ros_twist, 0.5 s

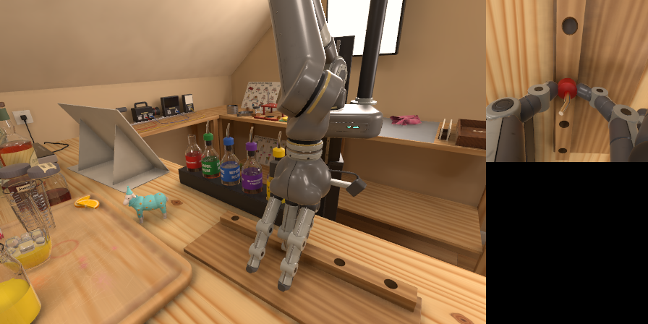R 547 -46 52, 0 0 -100, 93 -37 0, 22, tips 0 -24 175, 30 118 163, 0 22 177, -30 117 163. Base. Camera 947 -42 373, -89 -25 -37, -26 97 -3

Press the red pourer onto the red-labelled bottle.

twist: {linear: {x: -0.002, y: -0.003, z: 0.089}, angular: {x: 0.00, y: 0.00, z: 0.00}}
gripper: {position: 0.008}
thumb: {thumb_x: 0.000, thumb_y: 0.002, thumb_z: 0.000}
index: {index_x: 0.000, index_y: -0.025, index_z: 0.017}
middle: {middle_x: 0.000, middle_y: 0.000, middle_z: 0.000}
ring: {ring_x: 0.000, ring_y: -0.025, ring_z: 0.018}
cmd_vel: {linear: {x: 0.000, y: 0.000}, angular: {z: 0.000}}
